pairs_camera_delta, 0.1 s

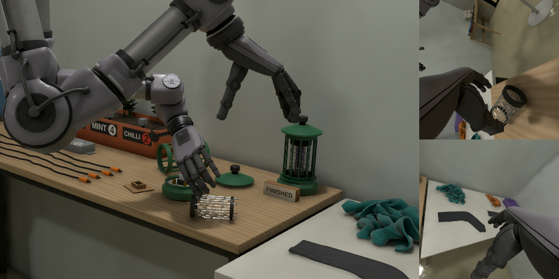R 80 -44 1057, -3 97 25, 99 0 13, 96, tips 15 -12 123, 26 105 124, 5 106 125, -16 106 122, -40 102 103. L -15 106 1472, 54 82 17, 9 -25 96, 75, tips 15 -2 124, 25 -92 126, 5 -92 126, -15 -92 122, -37 -90 109. Base. Camera 1362, 4 -97 -25

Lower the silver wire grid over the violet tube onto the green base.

L: position x=-2 y=+21 z=+5 rotation rx=+0.0 ry=-0.1 rz=+0.1 grip=-1 thumb thumb_x=+0 thumb_y=+0 thumb_z=+0 index index_x=+0 index_y=+0 index_z=+0 middle middle_x=+0 middle_y=+0 middle_z=+0 ring ring_x=+0 ring_y=+0 ring_z=+0 little little_x=+0 little_y=-1 little_z=+0 | base forward=+0 left=+0 turn_left=+0.0
